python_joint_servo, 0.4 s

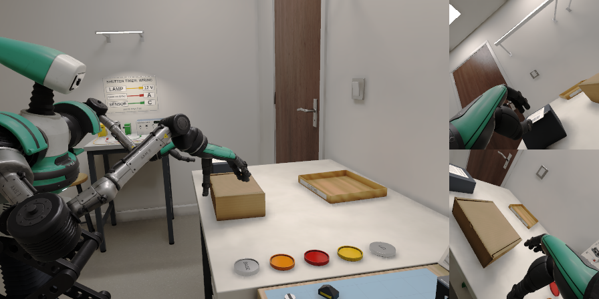R joints 73 45 -44 108 59 -72 18, 603 -127 131, 15 9 -98, 85 49 17, 96, tips 15 -11 123, 21 104 125, 4 105 125, -13 104 122, -28 103 103. L joints 58 103 -80 140 -51 -58 133, 499 340 106, 85 4 -53, -52 -7 -85, 19, tips 15 -30 124, 24 -64 126, 6 -64 125, -10 -40 66, -21 -39 60. Torso joints 153. Base. Camera 585 -969 407, 3 98 -21, 100 -4 -4
right.servo_j([1.268, 0.794, -0.762, 1.879, 1.037, -1.260, 0.320])
right.gripper.move(0.096)
right.move_thumb(0.015, -0.011, 0.123)
right.move_index(0.021, 0.104, 0.125)
right.move_middle(0.004, 0.105, 0.125)
right.move_ring(-0.013, 0.104, 0.122)
right.move_little(-0.028, 0.103, 0.103)
left.servo_j([1.019, 1.804, -1.404, 2.443, -0.897, -1.006, 2.315])
left.gripper.move(0.019)
left.move_thumb(0.015, -0.030, 0.124)
left.move_index(0.024, -0.064, 0.126)
left.move_middle(0.006, -0.064, 0.125)
left.move_ring(-0.010, -0.040, 0.066)
left.move_little(-0.021, -0.039, 0.060)
torso.move(0.153)
base.move(0.000, 0.000, 0.000)

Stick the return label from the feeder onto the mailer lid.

right.servo_j([1.268, 0.794, -0.762, 1.879, 1.037, -1.261, 0.320])
right.move_thumb(0.015, -0.010, 0.124)
right.move_index(0.021, 0.104, 0.124)
right.move_ring(-0.013, 0.105, 0.122)
left.servo_j([0.957, 1.673, -1.483, 2.337, -1.088, -1.214, 2.327])
left.move_thumb(0.014, -0.030, 0.124)
